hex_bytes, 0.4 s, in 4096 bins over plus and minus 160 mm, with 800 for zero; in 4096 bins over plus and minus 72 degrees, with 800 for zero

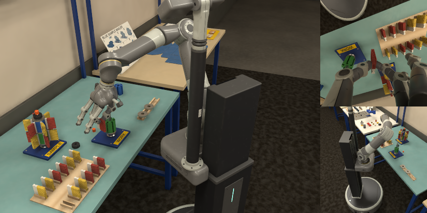R -266 768 1183, -24 97 6, -68 -12 -72, 3, tips 0 -14 175, 30 95 176, 0 12 177, -30 95 176. Base. Camera 986, 0 51 86, 100 1 0

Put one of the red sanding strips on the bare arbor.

5D93A88BE8217F58A1FFF800800800800800800800800800800800800800800800
